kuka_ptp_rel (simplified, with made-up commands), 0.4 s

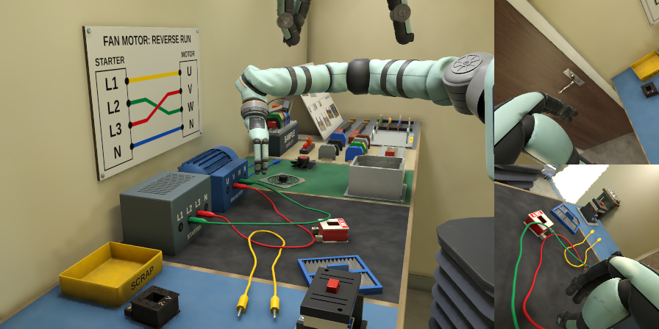R joints 66 77 -54 86 149 -88 -45, 508 -307 99, 0 0 -100, 3 100 0, 20, tips 12 23 104, 20 55 105, 5 55 105. L joints 134 95 -88 106 131 -101 71, 467 310 393, 0 0 -100, -100 0 0, 80, tips 13 6 105, 18 -86 105, 3 -86 105. Torso joints 220. Base. Camera 557 702 391, -2 -96 -27, -100 2 -1

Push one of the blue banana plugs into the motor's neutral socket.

R: PTP_REL {A1 2.32, A2 9.94, A3 2.16, A4 12.92, A5 -2.49, A6 8.20, A7 15.49}
R: GRIP(18.2)
R: SET_thumb({thumb_x 0.8, thumb_y 1.4, thumb_z 0.2})
L: PTP_REL {A1 -0.05, A2 -0.07, A3 -0.02, A4 -0.12, A5 -0.03, A6 0.05, A7 -0.08}
SET_base({forward -0.3, left 0.1, turn_left -0.01})
